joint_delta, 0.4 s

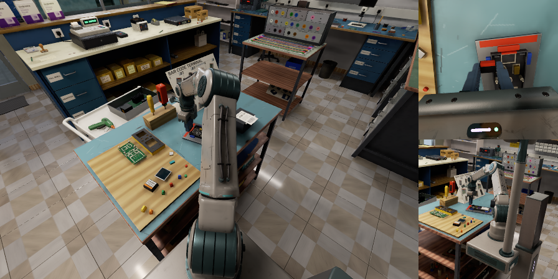R joints 49 50 28 79 -25 58 -38, 573 -330 81, 0 0 -100, 36 -93 0, 28. Torso joints 549. Base. Camera -18 93 704, 51 -49 -70, -69 -72 0

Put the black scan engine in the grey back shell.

R506559488409492529449496 B500500500
